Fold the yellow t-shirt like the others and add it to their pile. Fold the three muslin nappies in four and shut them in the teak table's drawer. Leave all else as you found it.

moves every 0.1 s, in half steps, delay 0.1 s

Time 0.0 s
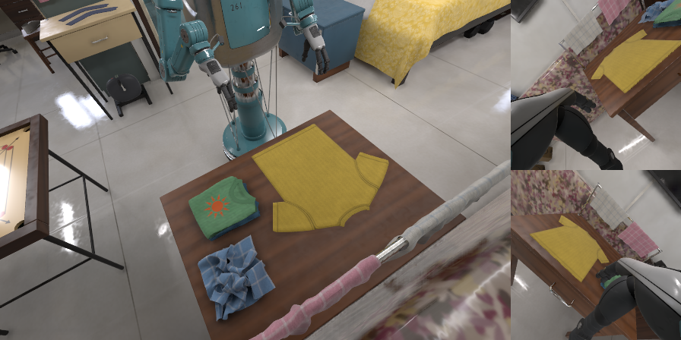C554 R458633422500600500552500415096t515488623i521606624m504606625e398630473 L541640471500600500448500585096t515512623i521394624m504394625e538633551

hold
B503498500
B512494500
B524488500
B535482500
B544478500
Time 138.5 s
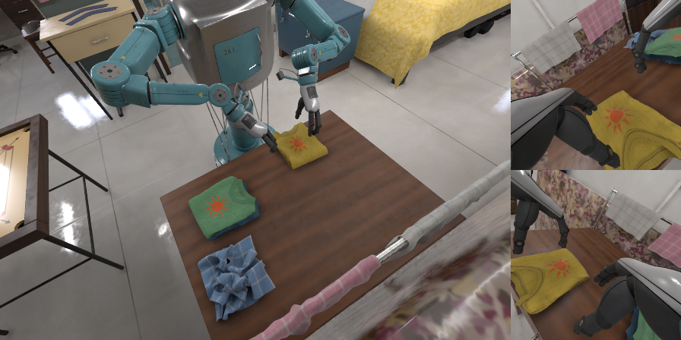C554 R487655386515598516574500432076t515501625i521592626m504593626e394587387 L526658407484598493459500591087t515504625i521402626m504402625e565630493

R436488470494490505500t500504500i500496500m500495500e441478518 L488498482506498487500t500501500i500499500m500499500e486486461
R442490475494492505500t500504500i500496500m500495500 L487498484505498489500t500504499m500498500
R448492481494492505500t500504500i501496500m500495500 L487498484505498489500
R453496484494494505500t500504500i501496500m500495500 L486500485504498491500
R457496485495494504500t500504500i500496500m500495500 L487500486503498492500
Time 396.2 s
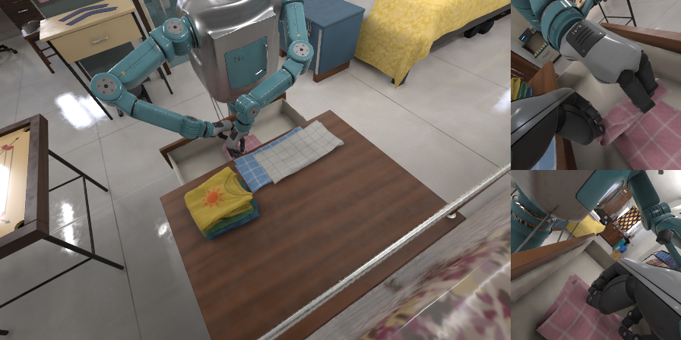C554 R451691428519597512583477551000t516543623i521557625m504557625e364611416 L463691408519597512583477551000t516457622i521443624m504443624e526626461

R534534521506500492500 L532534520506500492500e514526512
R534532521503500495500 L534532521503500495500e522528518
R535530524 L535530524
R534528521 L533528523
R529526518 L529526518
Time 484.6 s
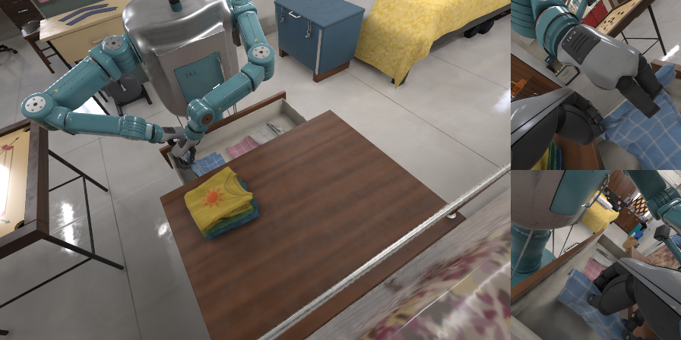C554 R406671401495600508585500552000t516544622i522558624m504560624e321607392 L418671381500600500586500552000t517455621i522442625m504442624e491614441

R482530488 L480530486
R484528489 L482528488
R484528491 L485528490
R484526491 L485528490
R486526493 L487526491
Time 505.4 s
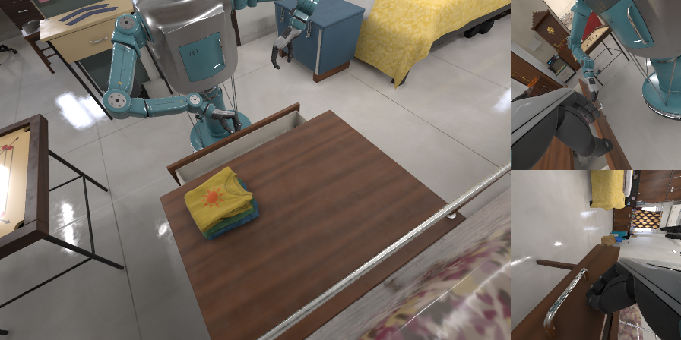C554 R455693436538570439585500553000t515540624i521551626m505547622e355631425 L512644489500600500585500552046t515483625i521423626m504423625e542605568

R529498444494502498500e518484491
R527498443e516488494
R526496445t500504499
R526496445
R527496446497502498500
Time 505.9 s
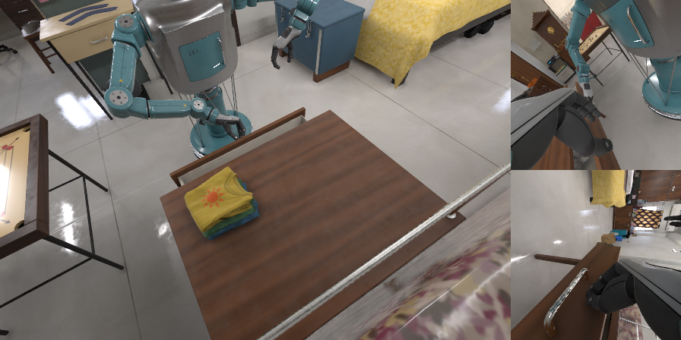C554 R460693427538569439585500553000t515541624i522551626m505547622e359628423 L512644489500600500586500552046t515483625i521423626m504423625e542604568

R525496447
R525496447
R524496448496502499500
R522496450
R521496452496502499500
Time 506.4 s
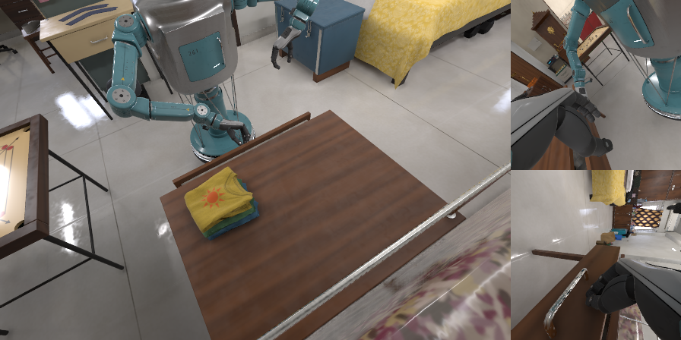C554 R465693418539568438585500553000t515541624i522551626m505546622e363626422 L512644489500600500586500552046t515483625i521423626m504423625e542605568

R521496452
R520496453497502498500
R520496458497502498500
R518496459
R518496459496502499500
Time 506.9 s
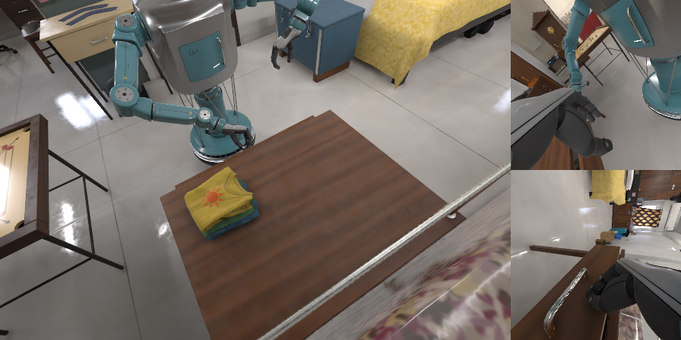C554 R469693412539568438585499553000t515541624i522551626m505546622e367626422 L512644489500600500586500552046t515483625i521423626m504423625e542605568

R516496460
R513496463
R513496467
hold
hold
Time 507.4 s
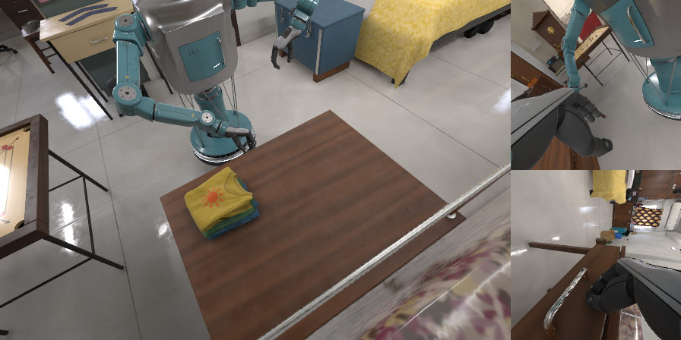C554 R471693408539567437585500552000t515540624i522551626m505546622e370625422 L512644489500600500585500552046t515483625i521423626m504423625e542604568

hold
R505496479
R507496476
R508494474
R509494472
R509496472
R510496471
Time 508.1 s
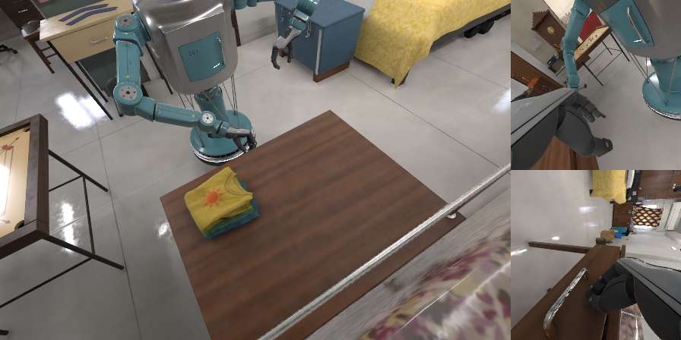C554 R472693406539567437585500552000t515540624i522551626m505546622e371624422 L512644489500600500585500552046t515483625i521423626m504423625e542605568

R510494471
R510494471
R509496472
R509494472
R508494474
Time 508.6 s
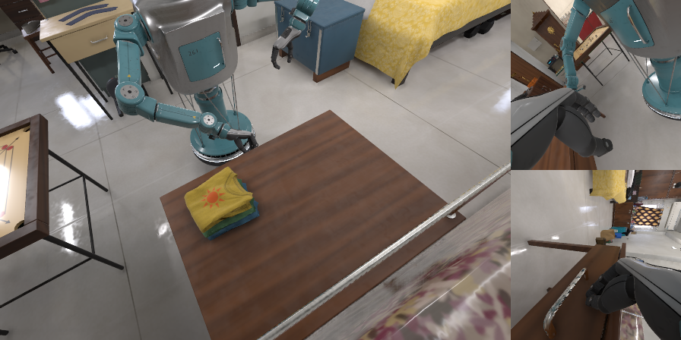C554 R474693404539567437585500552000t515540624i522551626m505546622e373624422 L512644489500600500585500552046t515483625i521423626m504423625e542605568

R508494474
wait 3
R505494479
R506494477
R507494476
R508494474
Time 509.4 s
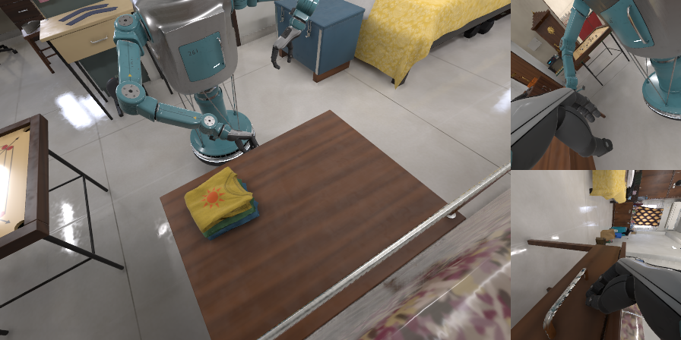C554 R474693403539567437585499553000t515540624i522551626m505545621e374624422 L512644489500600500586500552046t515483625i521423626m504423625e542605568

R507494473
R508494471
hold
hold
R500492483
R493490493
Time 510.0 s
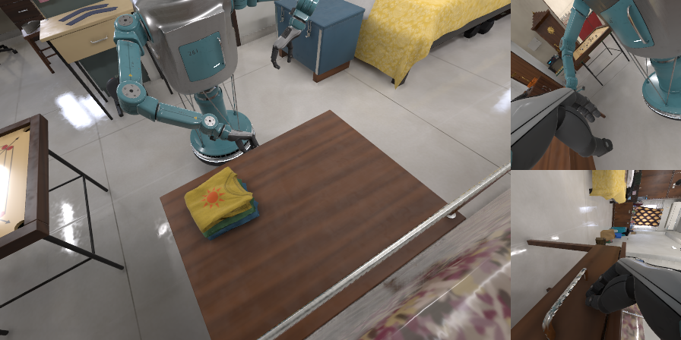C554 R475693403539567437585499553000t515540624i522551626m505544620e374624422 L512644489500600500585500552046t515483625i521423626m504423625e542605568

R487488505
R482486519500500500500
R478488531
R475486533502500501500t500503499
R475484533505500503500e481476489
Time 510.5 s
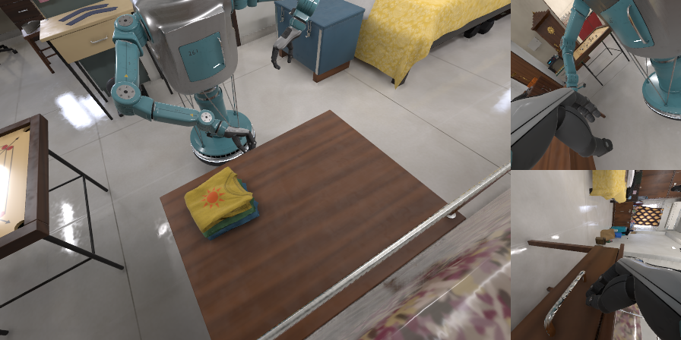C554 R471691406539567436585500552000t515541624i522551626m504548624e369623421 L512644489500600500585500552046t515483625i521423626m504423625e542604568

R474478531507500505500
R472472530508500506500t500501499i500500499m500503501
R471466528512500508500t500499500i500502500m500504501
R467460526512500508500t500492500i500512501m500510501
R465456522512500508500t500497500i500504500m500505500
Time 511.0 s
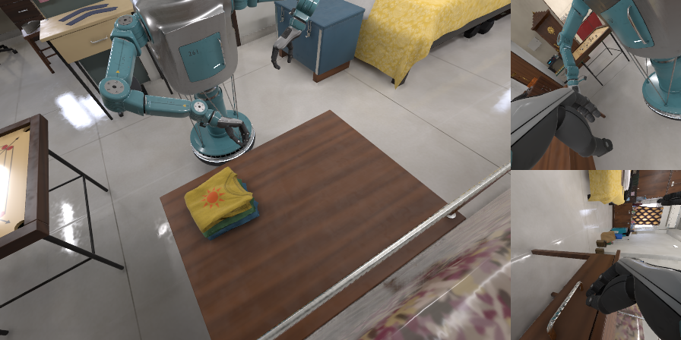C554 R464684415536572441586500552000t515541624i522552625m504551625e364615418 L512644489500600500586500552046t515483625i521423626m504423625e542605568

R464452521513500509500t500493500i499507499m500508500
R462448520513500509500t500498500i499501499m500503500
R462450520513500509500t500493500i500507500m500508500
R463452518514500507500t500497500i500503500m500503500
R463452518514500507500t500493500i500507500m500507500
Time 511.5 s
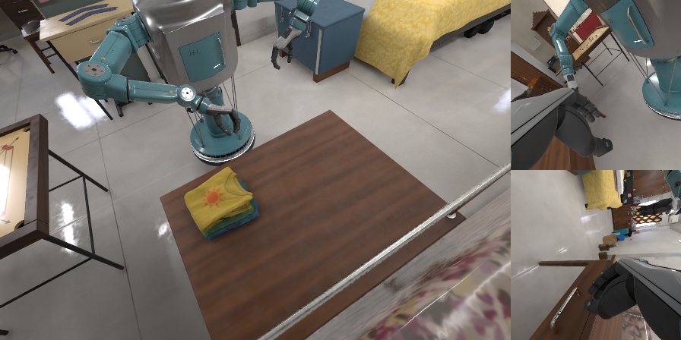C554 R454672421530581449586500552013t515533624i521561625m504561625e357598417 L512644489500600500585500552046t515483625i521423626m504423625e542605568

R464454517512500508500t500497500i500502500m500502500e486424510
R464456517512500508500t500493500i500507500m500507500e488424514
R465458515512500508500t500497500i500502500m500502500e480432515
R467460513512500508500t500493500i500507500m500507500e477446516
R468462512510500507500t500497500i500503500m500502500e478450519 Le500504500
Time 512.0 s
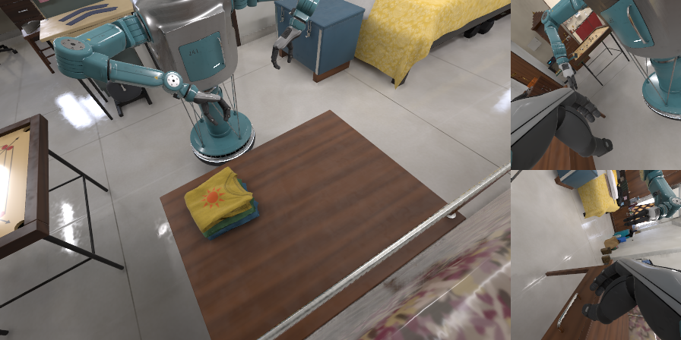C554 R444660426525588459586500552029t515525624i521569625m504569625e352580419 L512644489500600500586500552046t515483625i521423626m504423625e542604568

R469464510510500507500t500493500i500507500m500507500e481450521
R472464510510500507500t500498500i500502500m500502500e481454521
R475468507508500506500t500493500i500507500m500507500e474474516
R477472506508500506500t501497500i500502500m500502500e468490512
R478476507508500506500t501493500i500507500m500507500e470502508
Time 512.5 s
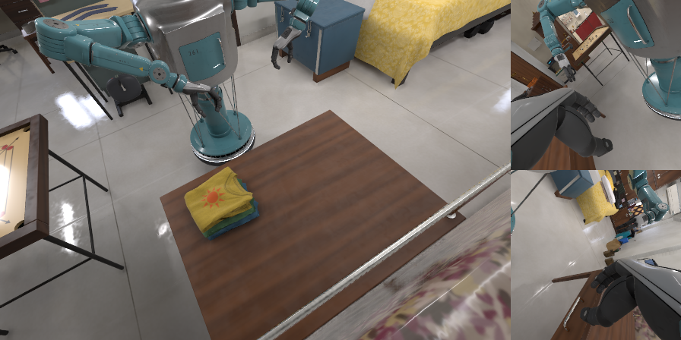C554 R436651429520592467585500552042t515519624i521576625m504575625e345569424 L512644489500600500586500552046t515483625i521423626m504423625e542605568

R481480506507500505500t500489500i500510500m500511500e471504507
R488488504t500485500i500515500m500515500e485506504
Rt500483500i500516500m500517500
Ri500512500
Ri500506500
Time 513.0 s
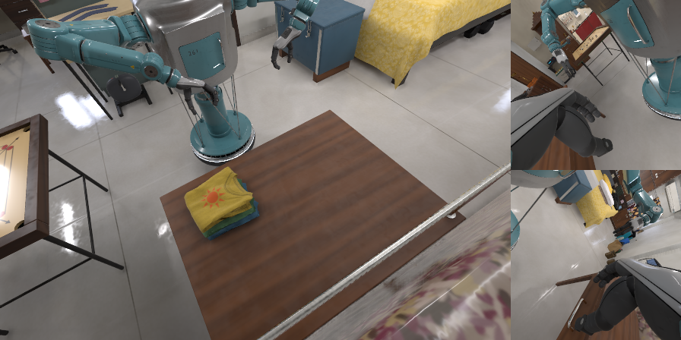C554 R432647431518594471585500552077t515501624i521593626m504593625e340570426 L512644489500600500585500552046t515483625i521423626m504423625e542605568

R500500500t500498500
hold
hold
hold
R501500498
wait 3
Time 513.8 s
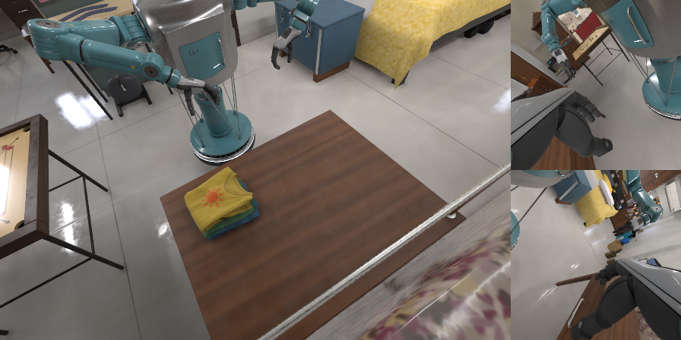C554 R432647430518594471585500552090t515494624i521599626m504599625e340570426 L512644489500600500586500552046t515483625i521423626m504423625e542605568

hold
hold
hold
hold
hold
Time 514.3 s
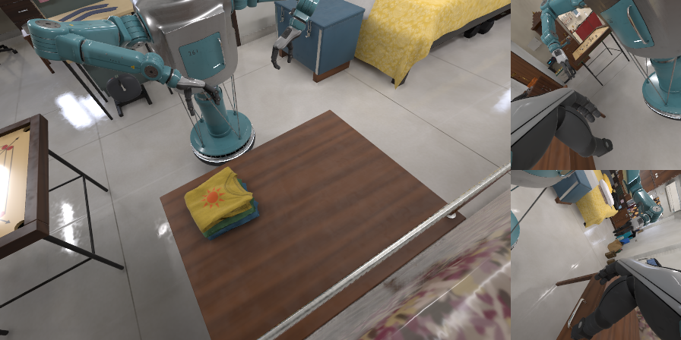C554 R432647430518594471585500552090t515494624i521599626m504599625e340570426 L512644489500600500586500552046t515483625i521423626m504423625e542605568

hold
hold
hold
hold
hold
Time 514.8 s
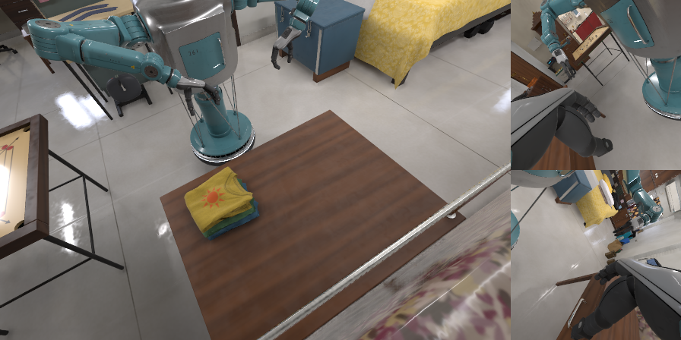C554 R432647430518594471585500552090t515494624i521599626m504599625e340570426 L512644489500600500586500552046t515483625i521423626m504423625e542605568

done
